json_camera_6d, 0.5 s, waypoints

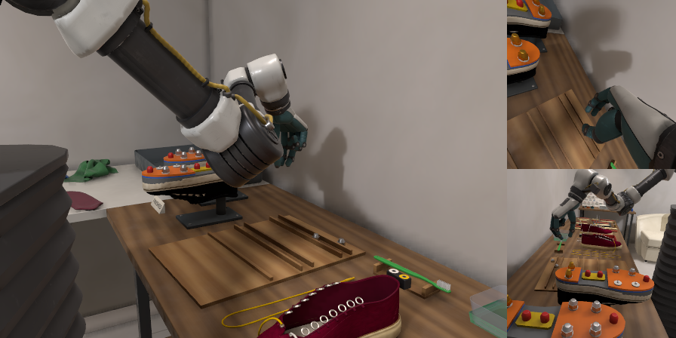R 67 -19 1012, -3 99 13, 53 -10 84, 22, tips 15 28 124, 24 65 125, 7 66 125, -10 40 66, -22 39 60. Base. Camera 418, -1 -97 -24
{"arm": {"position": [0.067, -0.019, 1.012], "rotation": [-0.848, -0.092, 0.522, 0.530, -0.100, 0.842], "gripper": 0.022, "thumb": [0.015, 0.028, 0.124], "index": [0.024, 0.065, 0.125], "middle": [0.007, 0.066, 0.125], "ring": [-0.010, 0.040, 0.066], "little": [-0.022, 0.039, 0.060]}, "base": [0.000, 0.000, 0.000]}

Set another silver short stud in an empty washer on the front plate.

{"arm": {"position": [0.174, 0.015, 0.967], "rotation": [-0.998, 0.016, -0.066, -0.067, -0.162, 0.985], "gripper": 0.022, "thumb": [0.015, 0.029, 0.124], "index": [0.024, 0.065, 0.125], "middle": [0.007, 0.066, 0.125], "ring": [-0.010, 0.040, 0.066], "little": [-0.021, 0.039, 0.060]}, "base": [0.000, 0.000, 0.000]}
